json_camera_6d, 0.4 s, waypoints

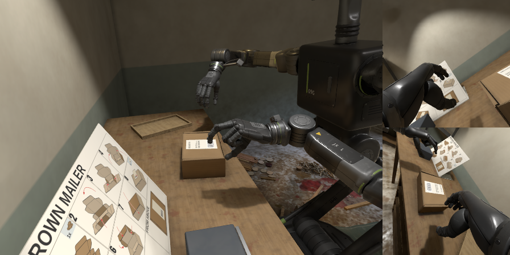R 84 -103 1014, -1 96 28, -55 23 -81, 62, tips 15 8 124, 21 85 125, 4 85 125, -13 86 122, -27 88 109. L 84 57 681, -73 64 26, 69 67 29, 62, tips 15 -8 125, 24 -86 126, 6 -86 125, -10 -40 66, -21 -39 60. Base. Camera 1277, -6 -92 -39
{"right": {"position": [0.084, -0.103, 1.014], "rotation": [0.837, 0.165, -0.522, -0.547, 0.226, -0.806], "gripper": 0.062, "thumb": [0.015, 0.008, 0.124], "index": [0.021, 0.085, 0.125], "middle": [0.004, 0.085, 0.125], "ring": [-0.013, 0.086, 0.122], "little": [-0.027, 0.088, 0.109]}, "left": {"position": [0.084, 0.057, 0.681], "rotation": [-0.012, -0.384, 0.923, 0.685, 0.669, 0.288], "gripper": 0.062, "thumb": [0.015, -0.008, 0.125], "index": [0.024, -0.086, 0.126], "middle": [0.006, -0.086, 0.125], "ring": [-0.010, -0.040, 0.066], "little": [-0.021, -0.039, 0.060]}, "base": [0.000, 0.000, 0.000]}

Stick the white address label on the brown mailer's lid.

{"done": true}
